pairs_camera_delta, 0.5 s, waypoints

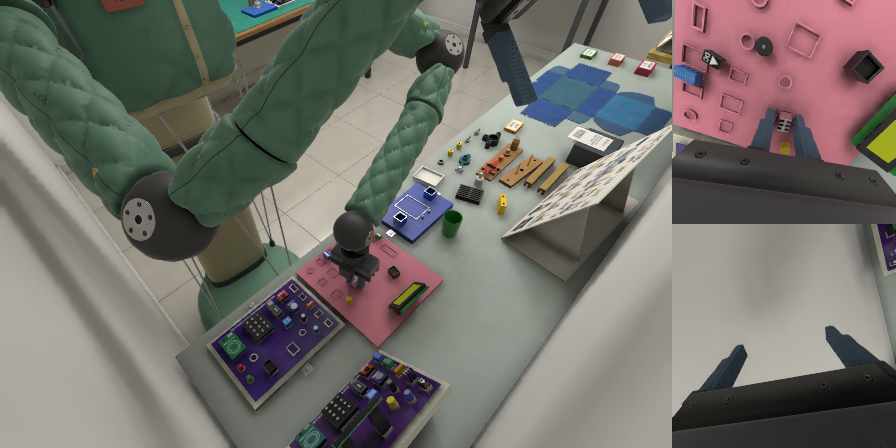R 200 -139 309, 31 95 -8, -28 17 94, 110. L 51 149 970, 6 64 76, 82 41 -41, 26. Camera 1649, -6 -65 -76

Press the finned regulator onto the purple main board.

R: position x=+0 y=+0 z=+0 | L: position x=+0 y=+0 z=+0 rotation rx=+0.0 ry=-0.1 rz=+0.1 grip=-26
